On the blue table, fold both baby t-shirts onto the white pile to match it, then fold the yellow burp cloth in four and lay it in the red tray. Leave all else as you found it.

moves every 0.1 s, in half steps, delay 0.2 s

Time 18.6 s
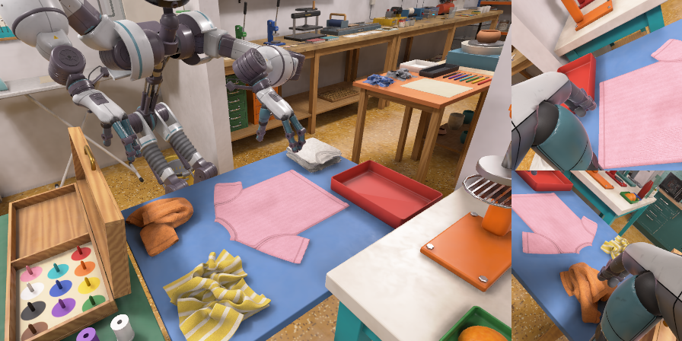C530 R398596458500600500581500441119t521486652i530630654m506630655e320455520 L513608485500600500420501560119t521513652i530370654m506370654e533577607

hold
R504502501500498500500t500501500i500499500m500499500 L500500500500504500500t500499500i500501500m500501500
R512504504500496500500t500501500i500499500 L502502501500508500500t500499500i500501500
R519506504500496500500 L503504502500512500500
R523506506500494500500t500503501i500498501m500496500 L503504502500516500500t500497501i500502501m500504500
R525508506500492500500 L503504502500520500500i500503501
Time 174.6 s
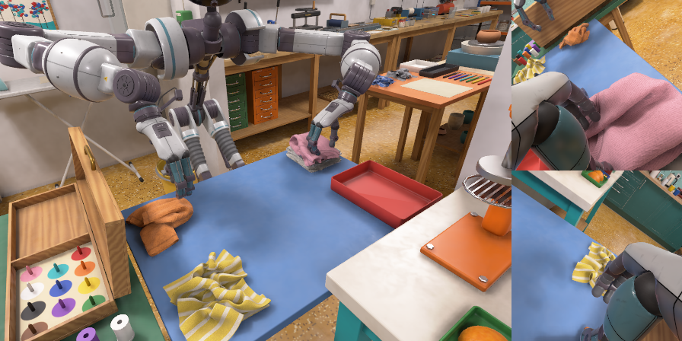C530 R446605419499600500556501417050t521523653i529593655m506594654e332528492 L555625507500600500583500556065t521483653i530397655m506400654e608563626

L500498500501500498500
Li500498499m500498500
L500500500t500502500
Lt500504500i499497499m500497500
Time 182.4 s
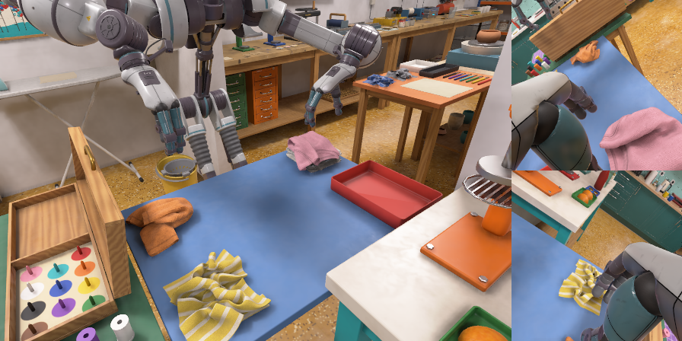C530 R446575419500600500556500417050t521523653i529593655m506594654e334485491 L554595506501600500583499555112t521508653i530376654m505376654e604569621

R485500521 L486500520 B513500500
R486498520 L486498520 B512500500
R487500518 L487500518 B510500500
R490500515 L491500513 B508500500
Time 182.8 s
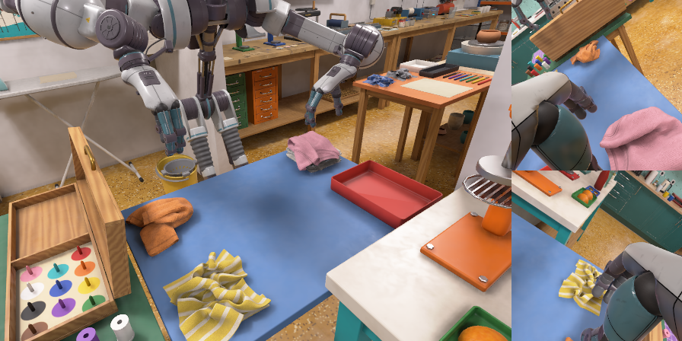C530 R447575419500600501556501417050t521523653i529593655m506594654e332490489 L554595506501600500583499555112t521508653i530376654m505376654e608569620

R492500511 L492500511 B507500500
R494498508 L494498508 B505500499
R498500503499500502500
L499500502
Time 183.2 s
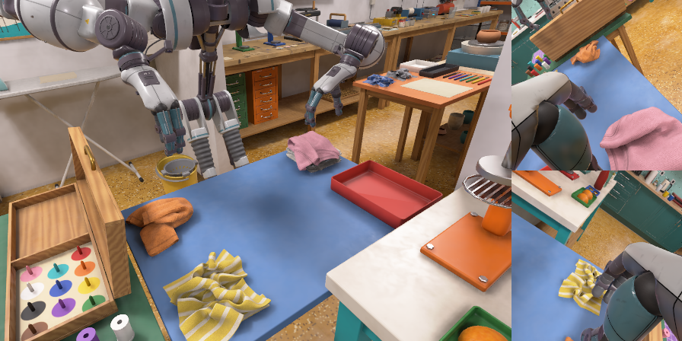C530 R446575419500600501556501417050t521523653i529593655m506594654e330494488 L554595506501600500583499555112t521508653i530376654m505376654e611569620

R499498502
hold
hold
hold
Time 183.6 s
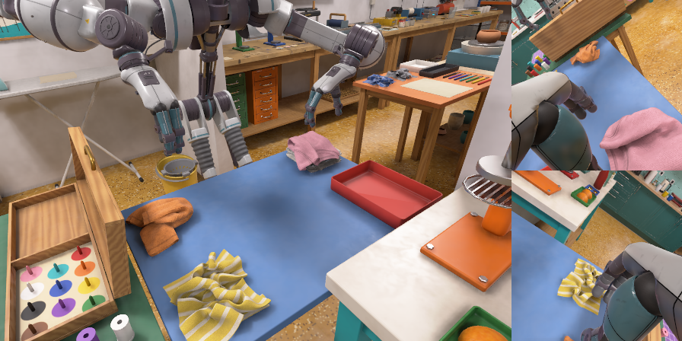C530 R446575419499600500556501417050t521523653i529593655m506594654e330494488 L554595506501600500583499555112t521508653i530376654m505376654e611569619

L503502500t500498500i500501500m501501500
L504504501t500495501i500504501m501502500
L506506502t500485503i500510502m500505501
L507508500t500498500i500503500m500503500
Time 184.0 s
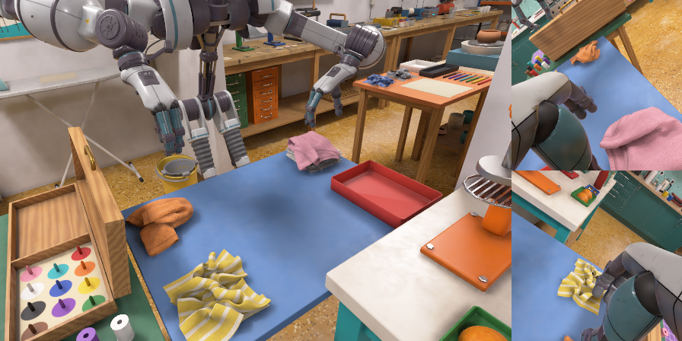C530 R446575419499600500556501417050t521523653i529593655m506594654e330494488 L554596505501600500583499555110t521507653i530377654m506376654e611569619

L508508499t500500499m499500500
L508508499t500498500i500501500m500502500
L510510500t500503499i500499500m500501500
L512510501t500500499i500503500m500505500
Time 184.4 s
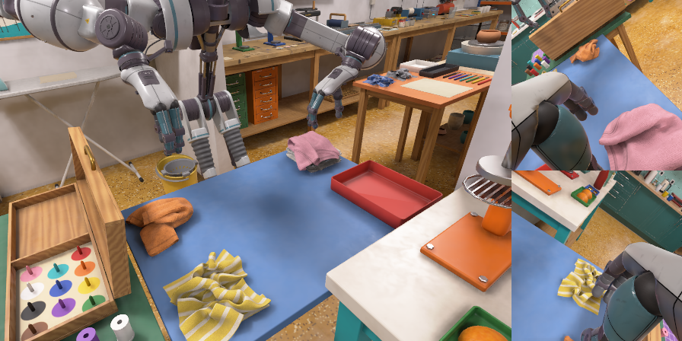C530 R446575419499600500556501417050t521523653i529593655m506594654e330494488 L556597505500600500584499555101t521502654i530381655m506379655e611570620

L512510501t500500499m500505500
L512512501t500496500i500504500m500506500
L512512501t500495500i500503500m500505500
L512512501t500494500i500505500m500506500
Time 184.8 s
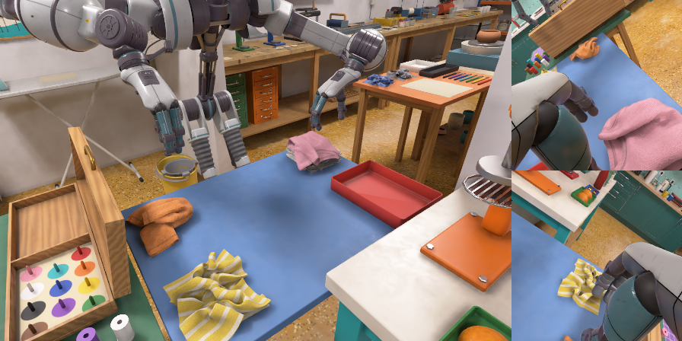C530 R446575419499600500556501417050t521523653i529593655m506594654e330494488 L558599505500600500584499555096t521501653i530384655m506384655e611570621

L512512501t500492500i500507500m500505500
L512512501t500495500i500509500m500506500
L513512499t500494500i500510500m500505500
L511512498t500495500i500509500m500506500
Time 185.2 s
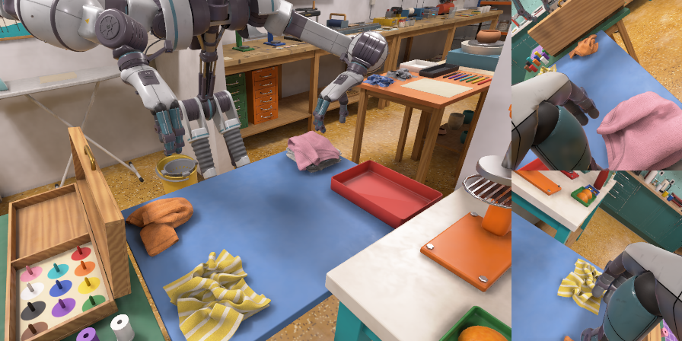C530 R446575419499600500556501417050t521523653i529593655m506594654e330494488 L561602506500600501584499555082t521493653i530391655m506391655e611571623

L510512500499498502500t500493500i500504500m500505500
L512512501t500496500i500504500m500506500
L512512501500500500500t500494500i500505500m500505500
L510510500m500505500
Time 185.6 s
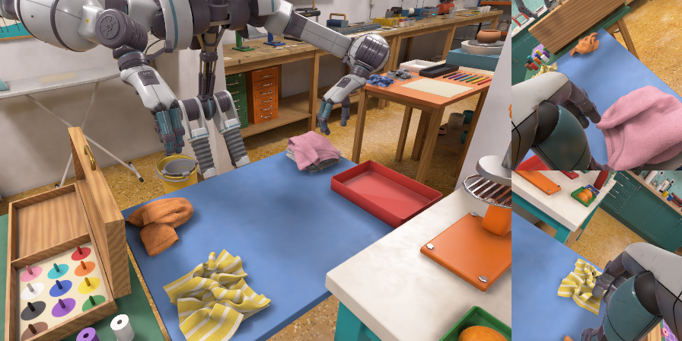C530 R446575419499600500556501417050t521523653i529593655m506594654e330494488 L563605506500600500583500556067t521486653i530400655m506397655e610571624

L510510500t500493500i500506500m500505500
L510508500i500506500m500505500
L507508500m500505500
L507506500t500496500i500504500m500505500
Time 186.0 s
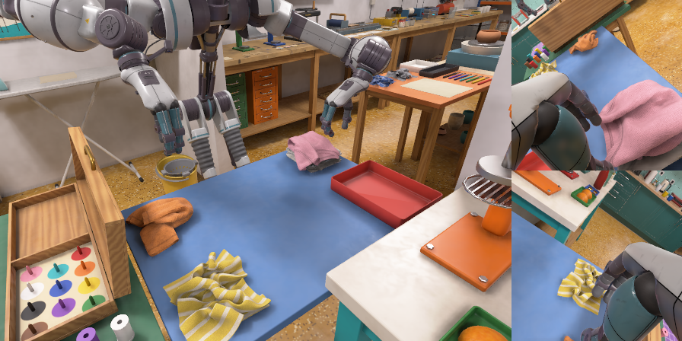C530 R446575419499600500556501417050t521523653i529593655m506594654e330494488 L565607506500600500583500555057t521481653i530405655m506403655e610572625

L507506500t500496500m500505500
L506506499t500496500m500504500
L503504500t500497499i500503499m500502499
Lt501491498i500507498m500503499
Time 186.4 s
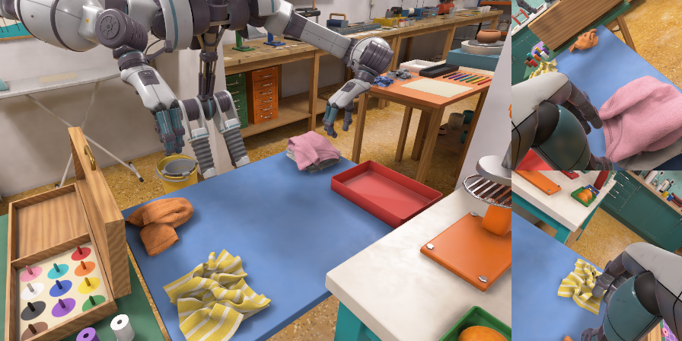C530 R446575419499600500556501417050t521523653i529593655m506594654e330494488 L567608506500600500583500555044t521476653i530411655m506410655e610572625

Lt500499500i500500499m500501500
Lt500499500i500499500
Lt499503501i500496501
hold
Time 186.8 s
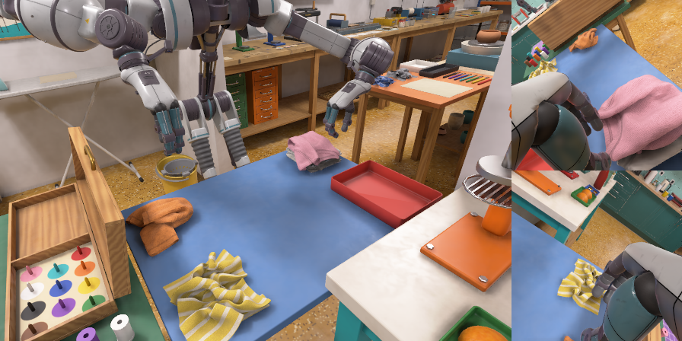C530 R446575419499600500556501417050t521523653i529593655m506594654e330494488 L567609505500600500583500555036t522471652i530415654m506412654e610572625

R497502500
R496502499
R493502500
R491504499e494502505
R490508500503500500500e494504505
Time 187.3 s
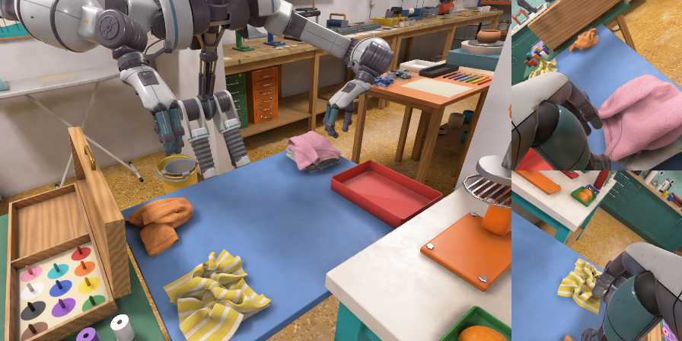C530 R446575419499600500556501417050t521523653i529593655m506594654e329495488 L567609506500600500583500555040t521473653i530412654m506412654e610572625

R488506499e491510506
R486508500501500498500e486516510
R484510501501500498500e489514509
R484514501503500500500e490514507
